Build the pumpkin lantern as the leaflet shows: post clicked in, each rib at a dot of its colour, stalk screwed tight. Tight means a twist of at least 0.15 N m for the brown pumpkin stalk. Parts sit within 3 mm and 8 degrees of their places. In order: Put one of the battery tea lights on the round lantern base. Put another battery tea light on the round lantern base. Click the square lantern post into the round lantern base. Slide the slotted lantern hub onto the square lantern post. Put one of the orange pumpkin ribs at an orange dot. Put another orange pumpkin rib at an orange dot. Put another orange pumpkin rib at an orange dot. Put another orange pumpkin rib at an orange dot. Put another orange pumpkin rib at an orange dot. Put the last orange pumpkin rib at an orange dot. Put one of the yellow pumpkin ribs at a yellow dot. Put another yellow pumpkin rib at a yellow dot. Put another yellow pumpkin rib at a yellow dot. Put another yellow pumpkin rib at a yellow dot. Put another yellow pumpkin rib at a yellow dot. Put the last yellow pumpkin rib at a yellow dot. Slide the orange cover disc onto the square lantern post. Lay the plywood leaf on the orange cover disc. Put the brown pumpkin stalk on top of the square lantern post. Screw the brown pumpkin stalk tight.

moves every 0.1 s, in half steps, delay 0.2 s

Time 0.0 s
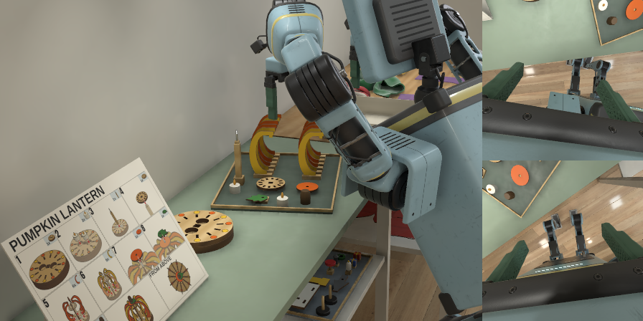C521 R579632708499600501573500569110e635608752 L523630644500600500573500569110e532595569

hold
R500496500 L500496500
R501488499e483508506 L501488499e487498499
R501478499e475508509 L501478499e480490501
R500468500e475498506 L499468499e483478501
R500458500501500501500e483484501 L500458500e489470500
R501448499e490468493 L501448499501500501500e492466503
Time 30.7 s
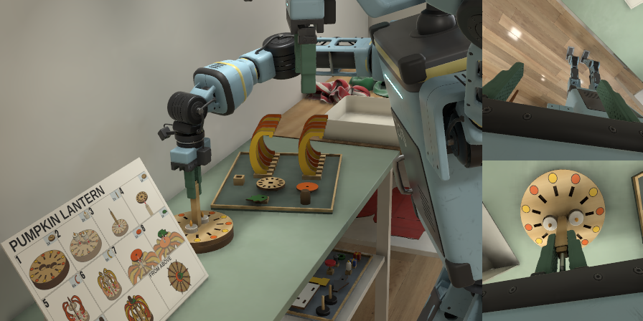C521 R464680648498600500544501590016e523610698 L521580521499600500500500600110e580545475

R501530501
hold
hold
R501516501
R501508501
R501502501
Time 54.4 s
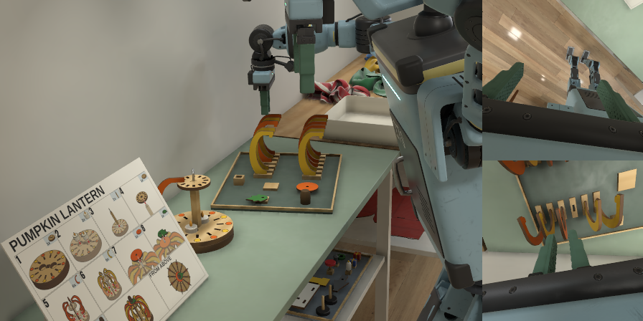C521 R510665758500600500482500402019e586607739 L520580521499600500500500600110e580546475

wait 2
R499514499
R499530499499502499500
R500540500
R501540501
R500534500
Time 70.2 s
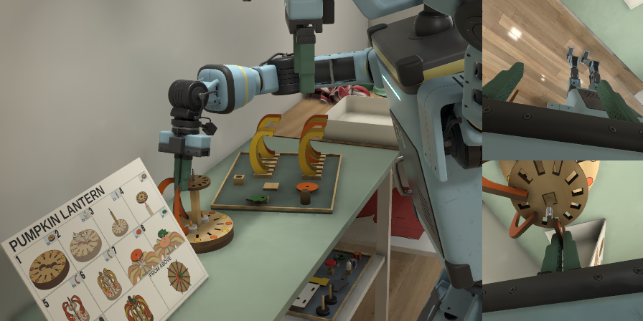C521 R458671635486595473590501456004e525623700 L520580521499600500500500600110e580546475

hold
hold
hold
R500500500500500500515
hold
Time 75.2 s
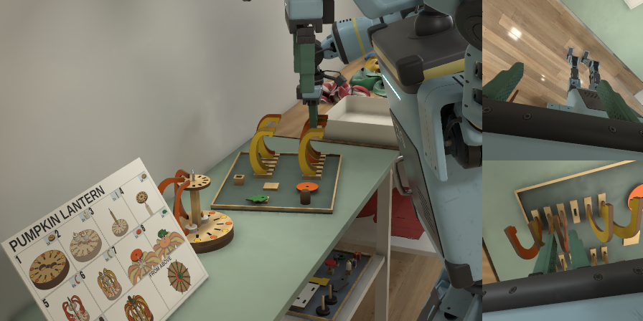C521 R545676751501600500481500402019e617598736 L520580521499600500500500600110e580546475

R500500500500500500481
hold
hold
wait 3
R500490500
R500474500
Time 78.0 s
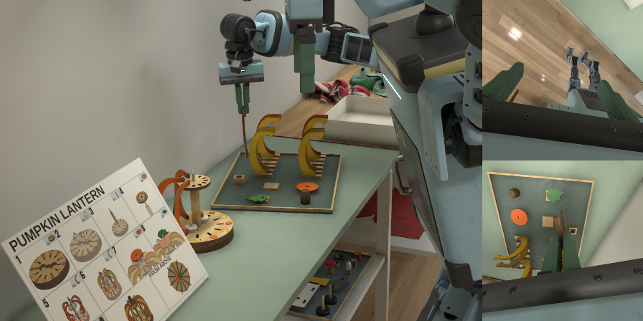C521 R492648696501600500400501498004e556614730 L520580521499600500500500600110e579546475

R439544410499542501500
R442548410499536501500
R450548416501530501500
R459544427501522501500
R471536446500514500500
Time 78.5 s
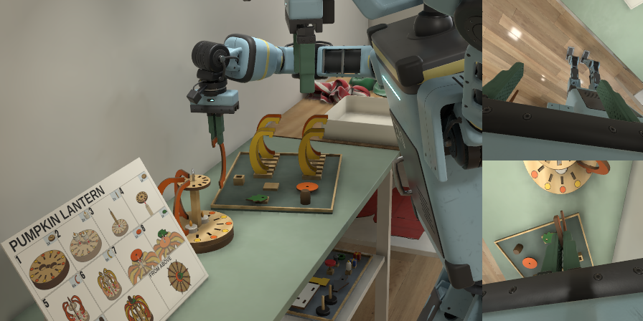C521 R475661669500600500407500538004e536622714 L520580521499600500500500600110e580546475

R482530468
R491522484499502501500
R498512494
hold
hold
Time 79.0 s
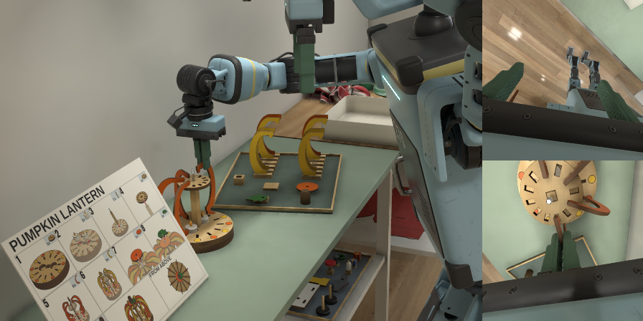C521 R470668661500600500410500544004e532625707 L520580521499600500500500600110e580546475

R504502502500500503500
R505504503498500504500
R503508503
R501510501
R500510500
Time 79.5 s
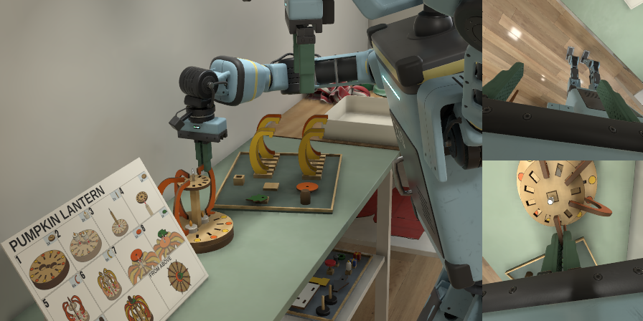C521 R471669661498600499410499544004e533626709 L520580521499600500500500600110e580546475

R500510500
R500512500
R500510500
R500506500
hold
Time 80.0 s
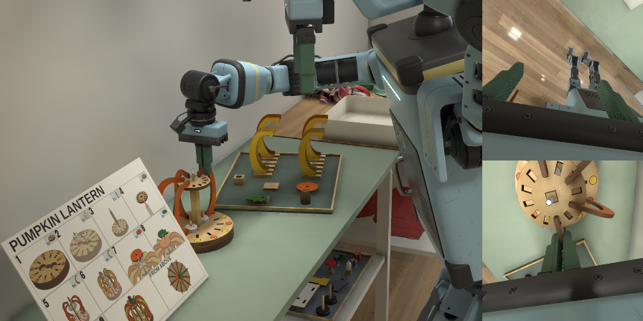C521 R471672661498600499410499544004e533627709 L520580521499600500500500600110e580546475

hold
R500502500500500500515
hold
hold
hold
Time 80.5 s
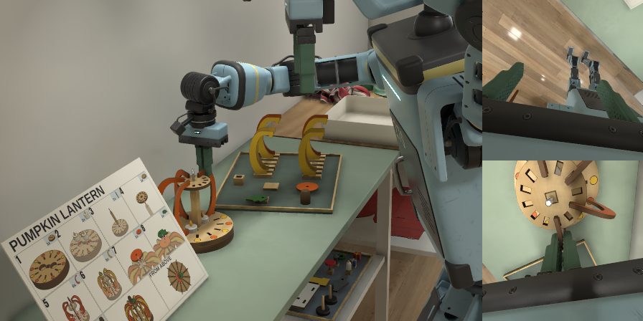C521 R471673661498600499410499544019e533627709 L520580521499600500500500600110e580546475

R500488500
R500470500
R503462513500498500500
R515472535500490500500
R526482563500480500500
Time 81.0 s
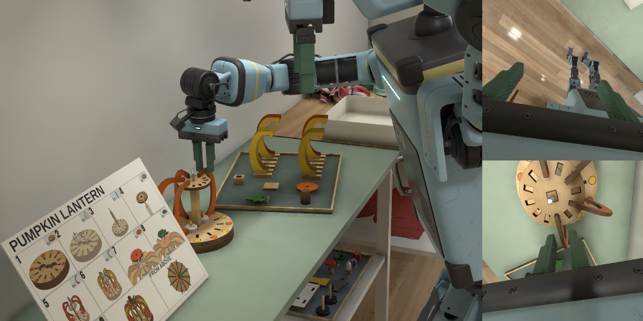C521 R471667663498600499410499543019e533625710 L520580521499600500500500600110e580546475

R536490589500470500500
R540492600500462500500
R540494603500456500500
R542496602500450500500
R541496600501448499500
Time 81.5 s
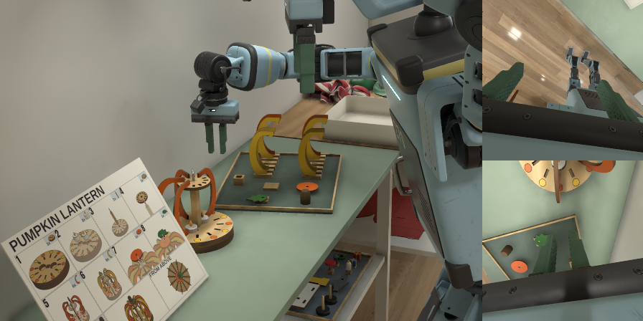C521 R480664685498600498401498515019e548621724 L520580521499600500500500600110e580546475

R539494599501446499500
R539496599500444500500
R539496599500442500500
R539496599500442500500
R539496599501442499500
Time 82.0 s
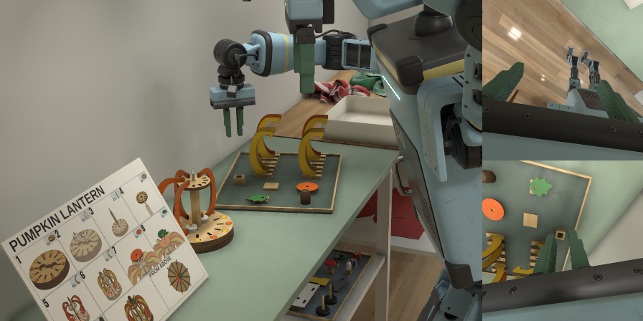C521 R490663712498600499406498465019e566616734 L520580521499600500500500600110e580546475

R538494597501442499500
R538494597500444500500
R539496599500444500500
R540496600500446500500
R539496602500448500500
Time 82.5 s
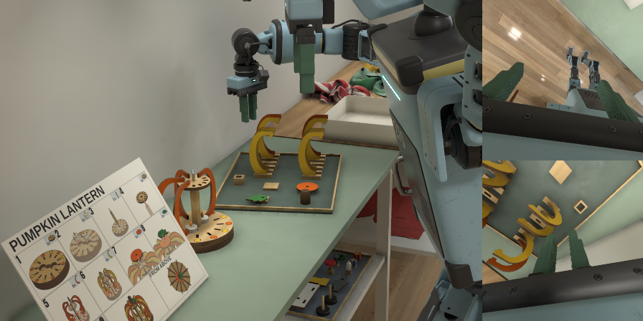C521 R500662739499600499437499422019e579611738 L520580521499600500500500600110e580546475

R539496602500454500500
R539498599500458500500
R534500587501466499500
R528502574503474500500
R519508552501484501500
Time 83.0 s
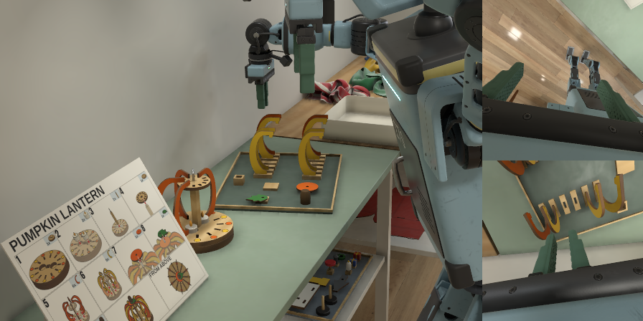C521 R511662766500600499473499404019e583609738 L520580521499600500500500600110e580546475

R511516528500492500500
R505518509
hold
hold
hold
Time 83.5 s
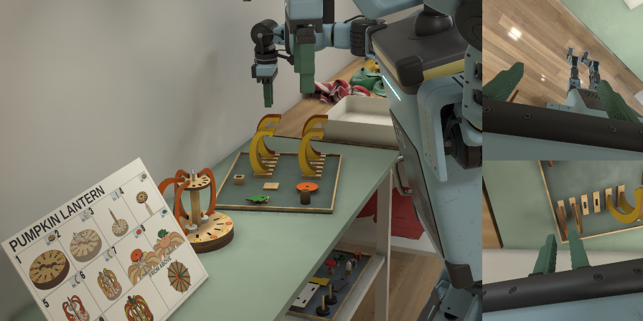C521 R513665773500600499481499402019e583609738 L520580521499600500500500600110e580546475

hold
R497516500
R499532499501500501500
R499542499
R500542500
R500534500
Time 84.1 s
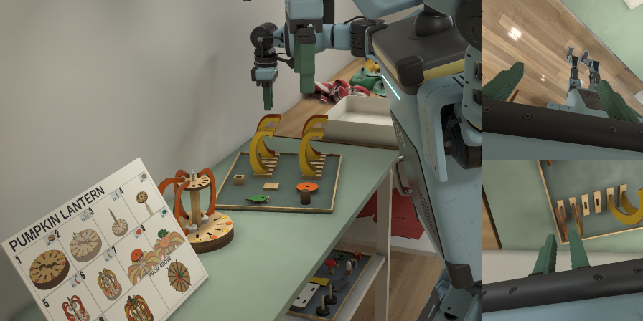C521 R513671773500600500481500402019e583610738 L520580521499600500500500600110e580546475

R500524500
R500512500
hold
hold
hold
